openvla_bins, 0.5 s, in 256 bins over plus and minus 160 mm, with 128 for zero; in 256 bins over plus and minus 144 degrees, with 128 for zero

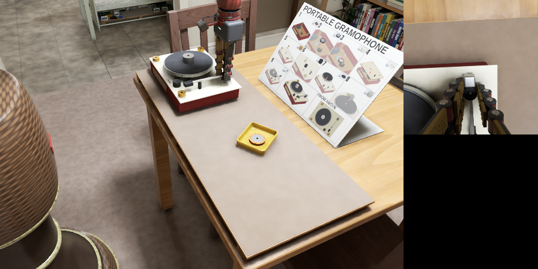R 74 -196 1053, -1 76 65, 41 60 -69, 19. Base. Camera 658, 0 -76 -65

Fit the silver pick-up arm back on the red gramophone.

128 128 128 128 128 128 65 128 128 128
